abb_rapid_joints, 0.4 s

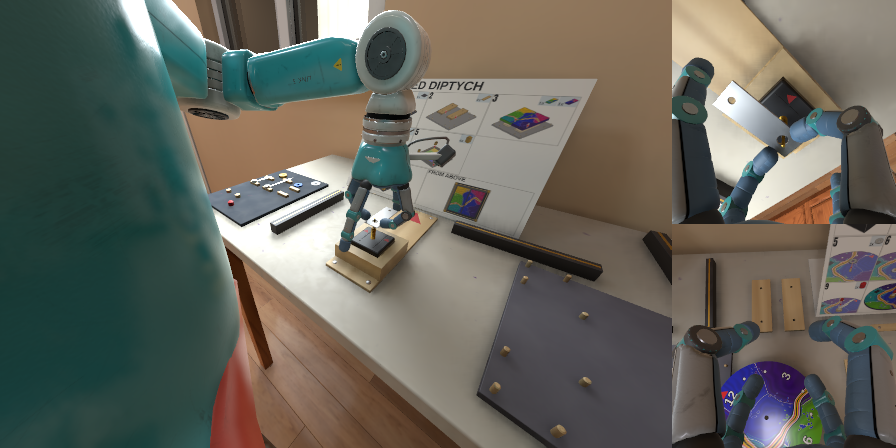R joints 53 56 -34 114 -130 81 -1, 559 -244 1104, 68 14 -72, -34 -81 -48, 57, tips 0 -35 123, 36 0 123, 0 36 123, -36 0 123. L joints 34 62 -41 127 -110 97 -13, 342 294 921, -1 0 -100, 27 -96 0, 19, tips 0 16 111, 75 0 122, 0 -16 111, -76 0 122. Torso joints 502. Base. Head 57 33. Camera 125 75 1116, 46 70 -55, 84 -55 0
T_ROB_R: MoveAbsJ [53.1,55.6,-34.0,114.2,-129.9,81.4,-1.4], vmax, fine, tool0;
T_ROB_R: g_MoveTo 57.5;
T_ROB_R: Set_thumb [0.0,-35.3,123.4];
T_ROB_R: Set_index [35.6,0.0,122.9];
T_ROB_R: Set_middle [0.0,35.6,122.9];
T_ROB_R: Set_ring [-35.6,0.0,122.9];
T_ROB_L: MoveAbsJ [34.1,62.2,-40.9,126.6,-110.0,97.4,-12.7], vmax, fine, tool0;
T_ROB_L: g_MoveTo 18.9;
T_ROB_L: Set_thumb [0.0,15.9,111.1];
T_ROB_L: Set_index [74.7,0.0,121.8];
T_ROB_L: Set_middle [0.0,-16.4,110.6];
T_ROB_L: Set_ring [-76.0,0.0,121.9];
Set_torso [502.2];
Set_base [0.0,0.0,0.0];
Set_head [56.9,33.0];

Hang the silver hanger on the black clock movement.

T_ROB_R: g_MoveTo 57.7;
T_ROB_R: Set_thumb [0.0,-35.5,122.5];
T_ROB_R: Set_index [36.0,0.0,123.0];
T_ROB_R: Set_middle [0.0,36.0,123.0];
T_ROB_R: Set_ring [-36.0,0.0,123.0];
T_ROB_L: MoveAbsJ [33.9,62.2,-41.1,126.5,-110.3,97.2,-12.8], vmax, fine, tool0;
T_ROB_L: g_MoveTo 4.3;
T_ROB_L: Set_thumb [0.0,6.5,104.7];
T_ROB_L: Set_index [75.1,0.0,122.0];
T_ROB_L: Set_middle [0.0,-1.9,101.4];
T_ROB_L: Set_ring [-75.9,0.0,122.0];
Set_base [-0.1,0.0,0.0];
